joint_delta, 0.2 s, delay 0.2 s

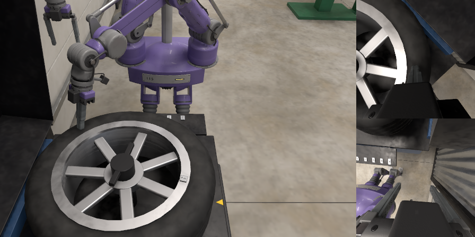R joints 44 -22 90 5 84 -45, 197 -380 1051, 0 0 -100, 0 -100 0, 80. L joints -41 42 100 -5 69 2, 508 -280 909, 21 -17 -96, -63 -78 0, 0. Torso joints 289. Camera 1216 15 1575, -75 3 -67, 2 100 3

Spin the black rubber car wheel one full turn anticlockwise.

R500501500501501499500 L501628395500495494500
